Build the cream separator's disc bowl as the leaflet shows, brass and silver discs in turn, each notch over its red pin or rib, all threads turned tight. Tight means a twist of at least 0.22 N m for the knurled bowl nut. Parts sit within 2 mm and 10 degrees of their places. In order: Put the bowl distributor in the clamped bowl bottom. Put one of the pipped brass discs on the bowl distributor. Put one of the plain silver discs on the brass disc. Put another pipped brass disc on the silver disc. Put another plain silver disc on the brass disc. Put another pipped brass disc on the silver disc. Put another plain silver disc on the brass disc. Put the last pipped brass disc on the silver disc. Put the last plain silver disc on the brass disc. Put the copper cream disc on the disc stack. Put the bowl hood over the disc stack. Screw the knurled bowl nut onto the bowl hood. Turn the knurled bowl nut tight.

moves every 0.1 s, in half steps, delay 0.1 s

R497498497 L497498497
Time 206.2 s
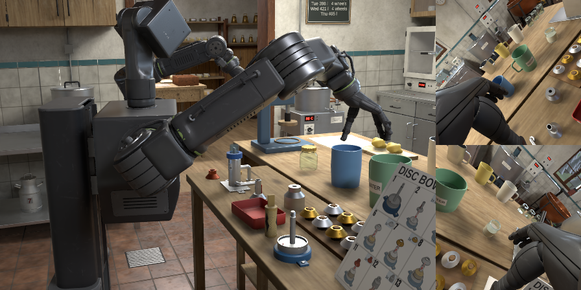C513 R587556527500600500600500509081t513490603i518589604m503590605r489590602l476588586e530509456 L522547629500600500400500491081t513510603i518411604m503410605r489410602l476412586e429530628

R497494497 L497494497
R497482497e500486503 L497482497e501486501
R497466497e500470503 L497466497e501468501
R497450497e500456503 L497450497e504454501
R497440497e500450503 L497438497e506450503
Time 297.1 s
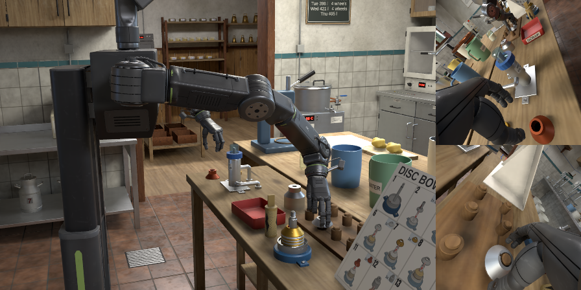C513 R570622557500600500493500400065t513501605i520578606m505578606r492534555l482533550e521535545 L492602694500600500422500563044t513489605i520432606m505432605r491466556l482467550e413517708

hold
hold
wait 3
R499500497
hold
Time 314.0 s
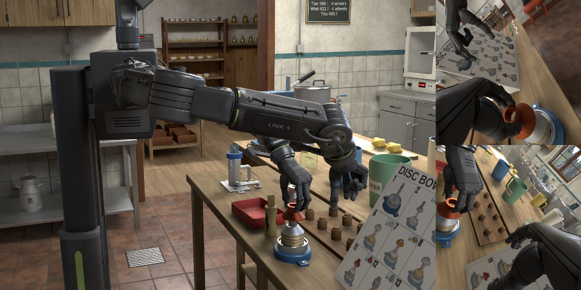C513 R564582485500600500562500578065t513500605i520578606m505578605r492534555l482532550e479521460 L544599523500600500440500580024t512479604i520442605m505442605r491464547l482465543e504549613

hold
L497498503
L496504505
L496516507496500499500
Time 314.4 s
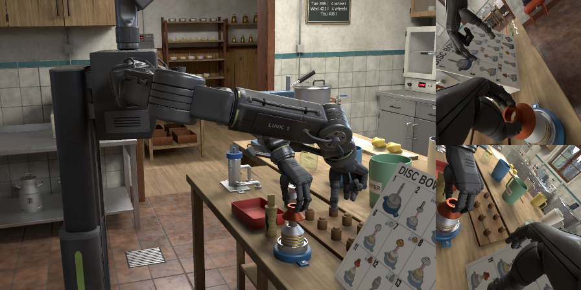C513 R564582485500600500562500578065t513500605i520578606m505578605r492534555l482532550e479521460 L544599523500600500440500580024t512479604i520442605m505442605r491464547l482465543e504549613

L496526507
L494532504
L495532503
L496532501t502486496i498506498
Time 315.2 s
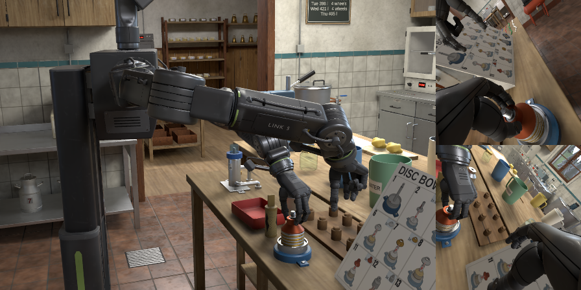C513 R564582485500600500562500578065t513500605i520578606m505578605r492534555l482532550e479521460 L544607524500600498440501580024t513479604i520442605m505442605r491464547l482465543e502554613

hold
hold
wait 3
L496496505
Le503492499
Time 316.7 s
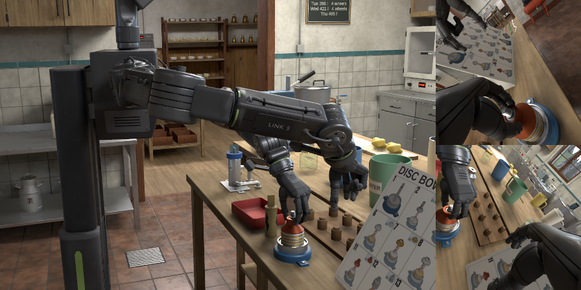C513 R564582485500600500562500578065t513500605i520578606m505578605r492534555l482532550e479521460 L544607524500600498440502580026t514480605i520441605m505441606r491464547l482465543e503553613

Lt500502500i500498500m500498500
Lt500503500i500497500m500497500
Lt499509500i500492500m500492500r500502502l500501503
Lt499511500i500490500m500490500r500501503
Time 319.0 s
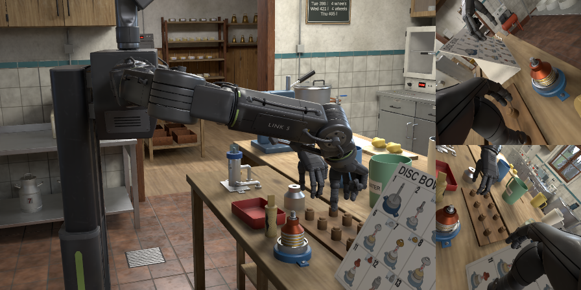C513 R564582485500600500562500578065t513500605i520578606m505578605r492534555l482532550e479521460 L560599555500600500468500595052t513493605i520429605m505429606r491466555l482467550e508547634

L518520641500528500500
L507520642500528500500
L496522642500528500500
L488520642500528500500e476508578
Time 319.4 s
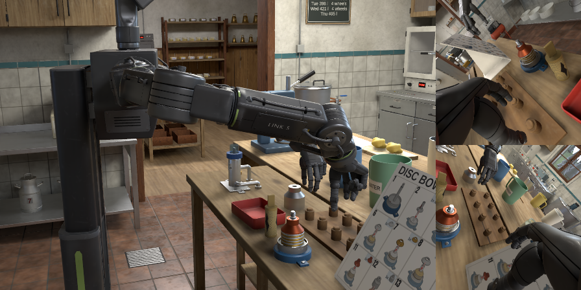C513 R564582485500600500562500578065t513500605i520578606m505578605r492534555l482532550e479521460 L564603579500600500484500599052t513493605i520429605m505429606r491466555l482467550e506550648

L478520640502528501500
L473520630502528501500
L471522611502524501500
L477520581500518500500
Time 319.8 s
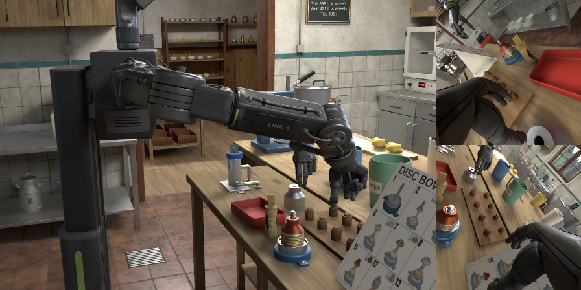C513 R564582485500600500562500578065t513500605i520578606m505578605r492534555l482532550e479521460 L561607601500600500500500600052t513493605i520429605m505429606r491466555l482467550e502552662

L485512545
hold
hold
hold
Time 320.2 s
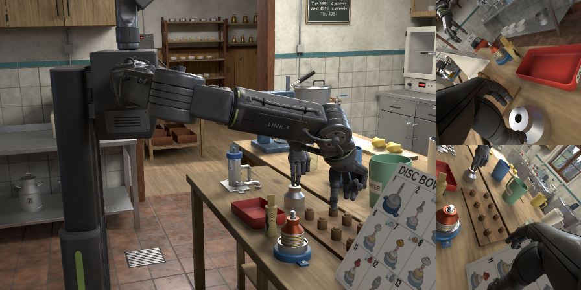C513 R564582485500600500562500578065t513500605i520578606m505578605r492534555l482532550e479521460 L559609609500600500506500600052t513493605i520429605m505429606r491466555l482467550e499553667

hold
L497512501
L497524501
L497532501
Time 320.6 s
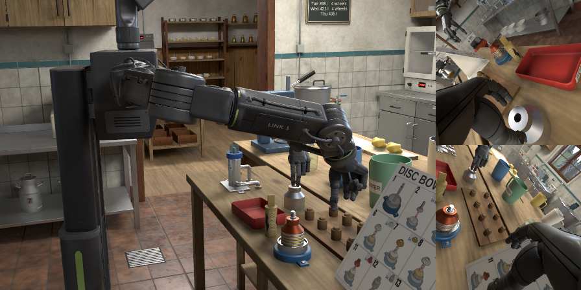C513 R564582485500600500562500578065t513500605i520578606m505578605r492534555l482532550e479521460 L559610609500600500506500600052t513493605i520429605m505429606r491466555l482467550e499553667

L497532501
L497522501
hold
L496502501
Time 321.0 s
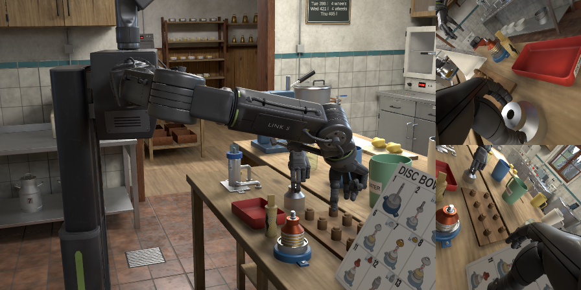C513 R564582485500600500562500578065t513500605i520578606m505578605r492534555l482532550e479521460 L559615609500600500506500600052t513493605i520429605m505429606r491466555l482467550e498555665

hold
hold
hold
Lt500495500i500506500m500506500
Lt500489500i500511500m500511500
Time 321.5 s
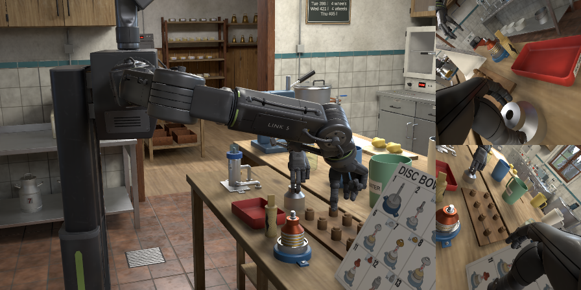C513 R564582485500600500562500578065t513500605i520578606m505578605r492534555l482532550e479521460 L559615609500600500506500600052t513493605i520429605m505429606r491466555l482467550e498556665

Lt500488500i500512500m500512500
Lt500490500i500505500m500506500
Lt500500499i500501500m500501499
Lt501490498i499504499m500505498r500500499
Lt501480495i499510498m500511496r500500497l501500498
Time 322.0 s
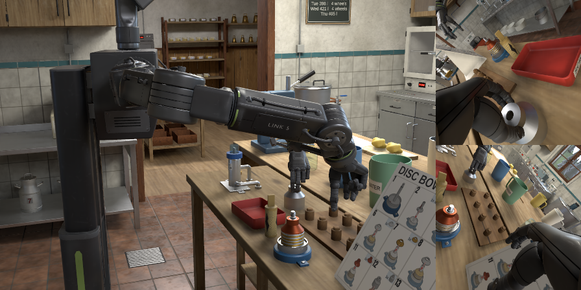C513 R564582485500600500562500578065t513500605i520578606m505578605r492534555l482532550e479521460 L559615609500600500506500600036t513486605i520438606m505437606r491466555l482467550e498556665

Lt502473492i499513496m499514495
L497492501t502474493i499513497
L497482501t502473492i498513496m499515495r500500498l500500498
L501466492i498513497r500500498
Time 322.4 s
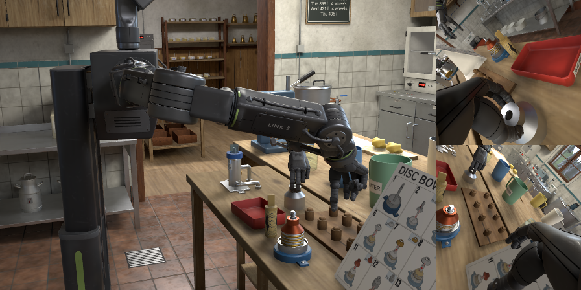C513 R564582485500600500562500578065t513500605i520578606m505578605r492534555l482532550e479521460 L559615609500600500506500600033t513484604i521440605m505438605r491466553l482467548e498556665

L504450474500496500500r500500498l500500498e515474494
L512442445500492500500r500500498l501499498
L521442412500488500500
L523448387500486500500r500499498l500499498
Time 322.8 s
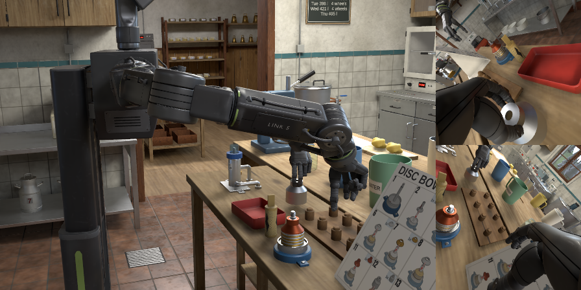C513 R564582485500600500562500578065t513500605i520578606m505578605r492534555l482532550e479521460 L560608605500600500504500600032t513484604i520440605m504438605r491466551l482466546e500552664

L519452374500486500500
L512452371501486498500
L504454370499486497500t501474492r500499498l500499499e531472415
L497452370499486497500
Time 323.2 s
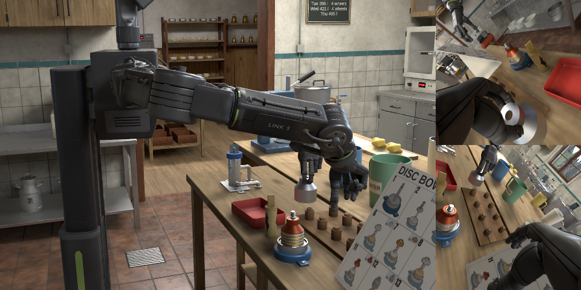C513 R564582485500600500562500578065t513500605i520578606m505578605r492534555l482532550e479521460 L564600585499600501496499600032t513484604i520440605m504438605r491465549l482465544e506549652

L486452371498486499500
L476452372498486499500
L466452375498486499500e515460425
L457452378498486499500e511456430
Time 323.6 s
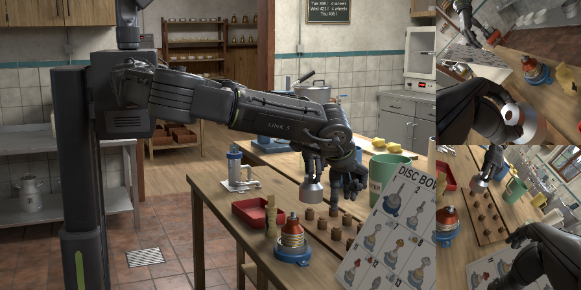C513 R564582485500600500562500578065t513500605i520578606m505578605r492534555l482532550e479521460 L563593563500600500488500599032t513484604i520440605m504438605r492464547l482464543e509544638

L450452380500486500500e505456428
L441456381500486500500e500464426
L434464383498486499500e496472423
L433476393499486497500
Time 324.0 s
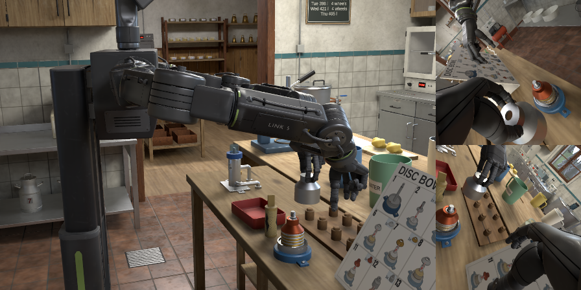C513 R564582485500600500562500578065t513500605i520578606m505578605r492534555l482532550e479521460 L555585542499600501480499598032t513484604i520440605m504438605r492464547l482464543e511537626

L438490409499488497500
L451500437498490499500
L472502465
hold
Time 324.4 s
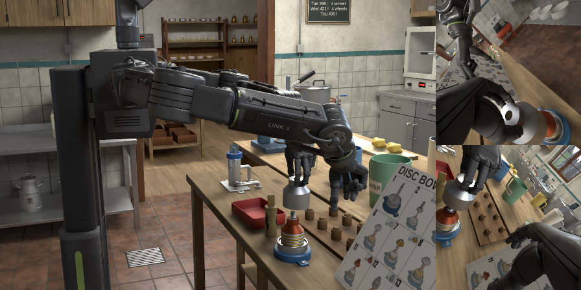C513 R564582485500600500562500578065t513500605i520578606m505578605r492534555l482532550e479521460 L545583525500600500473500596032t513484604i520440605m504438605r492464547l482464543e509534616

L494498500500500500500
hold
hold
L495512503498500499500
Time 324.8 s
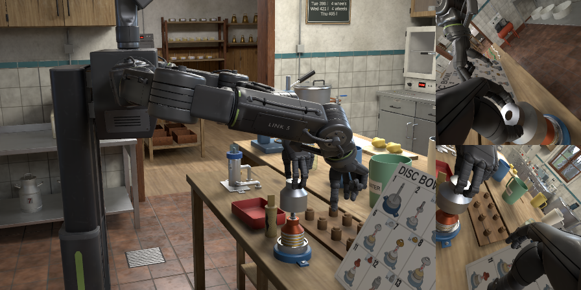C513 R564582485500600500562500578065t513500605i520578606m505578605r492534555l482532550e479521460 L544583524500600500472500596032t513484604i520440605m504438605r492464547l482464543e509534615

L495530503496500499500
L497550503
L497562503
L497570503
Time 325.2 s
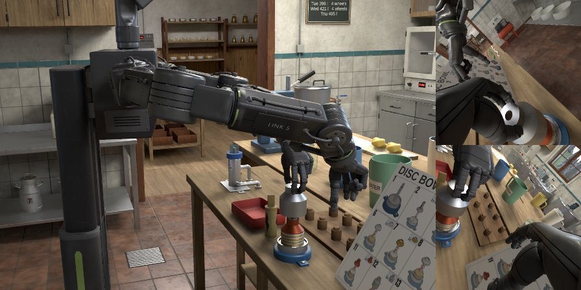C513 R564582485500600500562500578065t513500605i520578606m505578605r492534555l482532550e479521460 L544588523500600499472501596032t513484604i520440605m504438605r492464547l482464543e508537615

L497572503
L495562503
L495550503
L497542503
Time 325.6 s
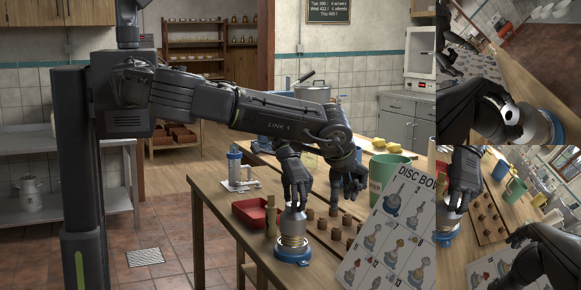C513 R564582485500600500562500578065t513500605i520578606m505578605r492534555l482532550e479521460 L544600524500600499472501596032t513484604i520440605m504438605r492464547l482464543e506544613

L497534503
L497522503
hold
L497502503501500498500
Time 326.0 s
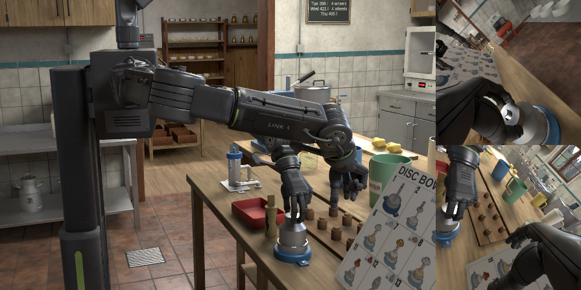C513 R564582485500600500562500578065t513500605i520578606m505578605r492534555l482532550e479521460 L544606524500600498472502596032t513484604i520440605m504438605r492464547l482464543e504548612

hold
hold
hold
Lt500487497i499507498m501508498
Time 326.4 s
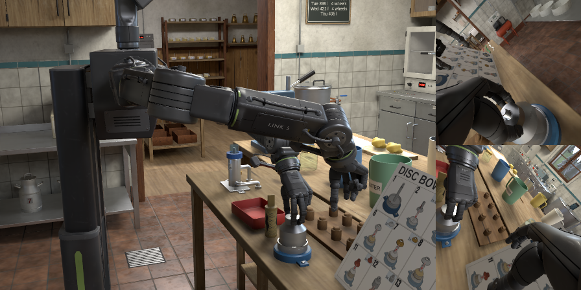C513 R564582485500600500562500578065t513500605i520578606m505578605r492534555l482532550e479521460 L544607524501600499472501596032t513484604i520440605m504438605r492464547l482464543e504548612

Lt500501500i500501500m500501500
Li500499500m500499500
Lt500501500i500498500m499498500
Lt500501500i500498500m500498500
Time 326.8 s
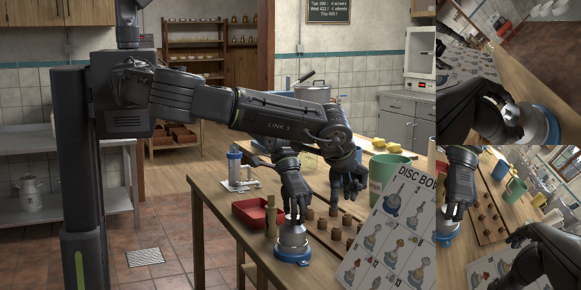C513 R564582485500600500562500578065t513500605i520578606m505578605r492534555l482532550e479521460 L544607524501600499472501596037t513486604i521438605m504436606r492464547l482464543e504548612

Lt500502500i500497500m500498500
Lt500508500i499491500m500493500r500500501l500502502
Lm501493500r500502505l500501502
Lt500505500l501502505
Lr500501503l500501502
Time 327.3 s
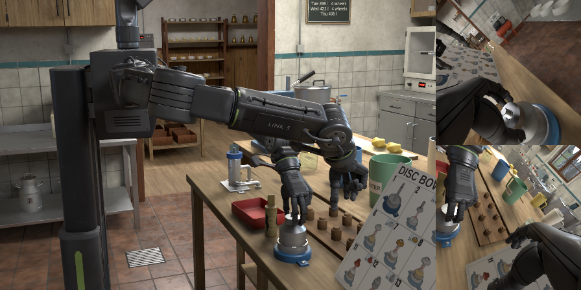C513 R564582485500600500562500578065t513500605i520578606m505578605r492534555l482532550e479521460 L544607524501600499472501596049t513492604i520430605m504430606r492465549l481466544e504548612

Lr500500502
Lr500500502l500500501
hold
Lr500500502
L497480503r500500502l500500501
L497450508502500501500l500500501
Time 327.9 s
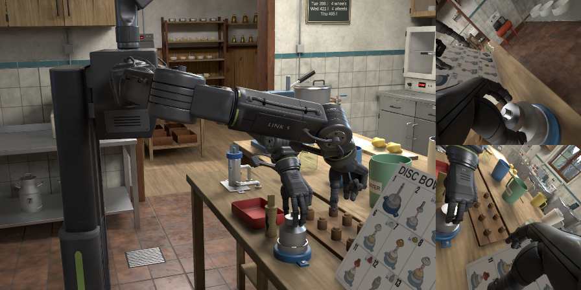C513 R564582485500600500562500578065t513500605i520578606m505578605r492534555l482532550e479521460 L544607524501600499472501596053t513493604i520428605m505428606r492466554l482467548e504548612

L500432532l500500501
L504434571502500501500l501500501
L506450608e529474609
L507466631e520480629
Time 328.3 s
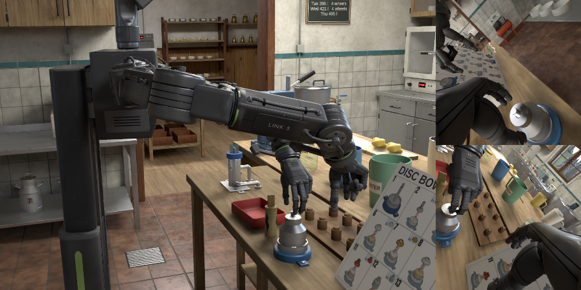C513 R564582485500600500562500578065t513500605i520578606m505578605r492534555l482532550e479521460 L544598528501600500472500596053t513493604i520428605m505428606r492466555l482467549e507544618

L506476639l500500501e508486632
L503482642e499490628
L501486642e486492628
L496488642e479490624
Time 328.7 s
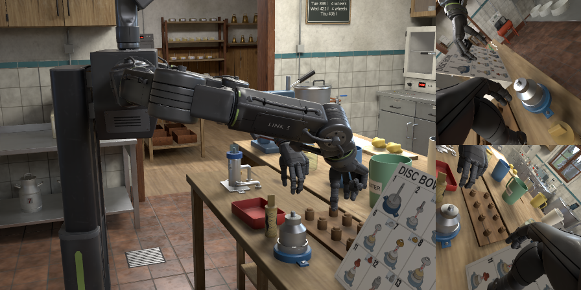C513 R564582485500600500562500578065t513500605i520578606m505578605r492534555l482532550e479521460 L546593550501600500471501596053t513493604i520428605m505428606r492466555l482467550e510541640

L494488644
L493488645
L491488645
L491488645
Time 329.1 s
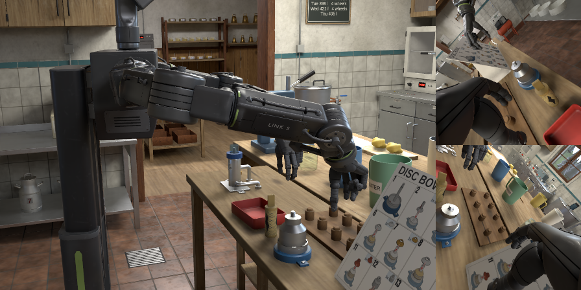C513 R564582485500600500562500578065t513500605i520578606m505578605r492534555l482532550e479521460 L546591573501600500472501596053t513493604i520428605m505428606r492466555l482467550e506539662

L488488642
L486488643e439486593
L482488642e431484591
L479488643e427484585
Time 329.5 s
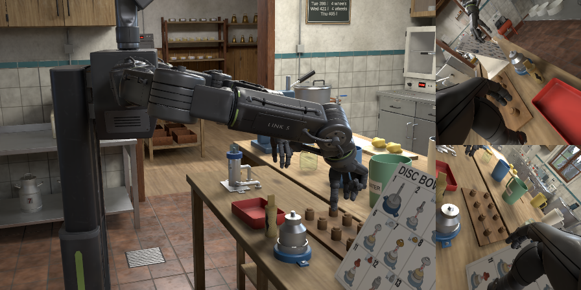C513 R564582485500600500562500578065t513500605i520578606m505578605r492534555l482532550e479521460 L545589597501600500472501596053t513493604i520428605m505428606r492466555l482467550e496538680

L477490642e423488578
L476490642e421486571
L474488641
L471488642
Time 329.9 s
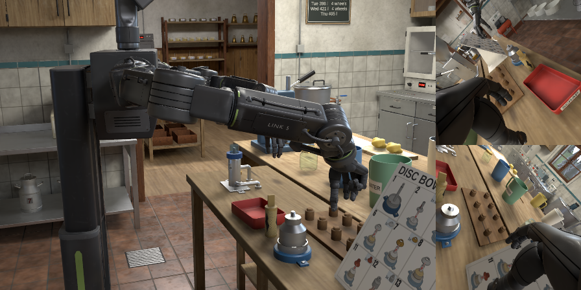C513 R564582485500600500562500578065t513500605i520578606m505578605r492534555l482532550e479521460 L542587620501600500472501596053t513493604i520428605m505428606r492466555l482467550e483535694

L469488642
L465488640
L464490640
L462490639
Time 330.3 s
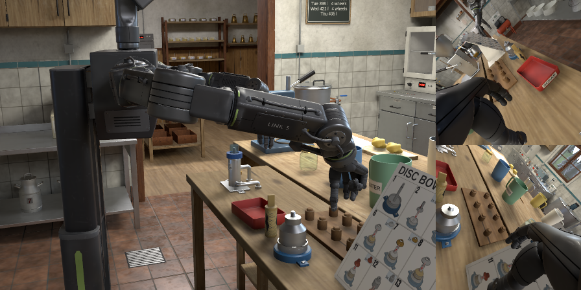C513 R564582485500600500562500578065t513500605i520578606m505578605r492534555l482532550e479521460 L537585643501600500472501596053t513493604i520428605m505428606r492466555l482467550e469533703

L460494638
L459496636
L456510631
L455530626
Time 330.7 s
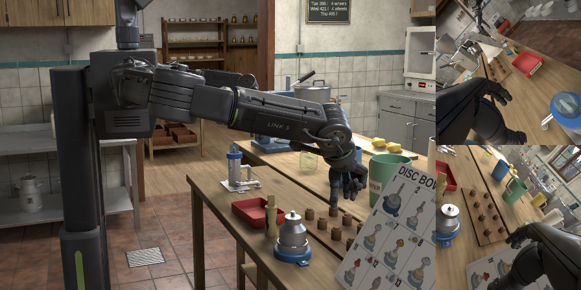C513 R564582485500600500562500578065t513500605i520578606m505578605r492534555l482532550e479521460 L531584666501600499472501596053t513493604i520428605m505428606r492466555l482467550e456531709

L454554618
L457572608
L457584602e491510501
L459590598e503514499
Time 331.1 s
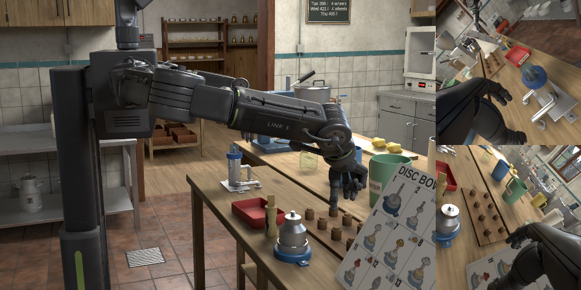C513 R564582485500600500562500578065t513500605i520578606m505578605r492534555l482532550e479521460 L524592687500600499472501596053t513493604i520428605m505428606r492466555l482467550e448531710

L462596587e514520496
L471604566
L480604542
L489598520
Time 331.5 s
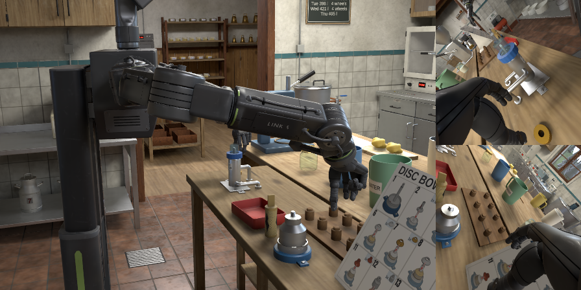C513 R564582485500600500562500578065t513500605i520578606m505578605r492534555l482532550e479521460 L518608702500600499472501596053t513493604i520428605m505428606r492466555l482467550e449534710

L494576506
L497544501
L498518499
L498504499
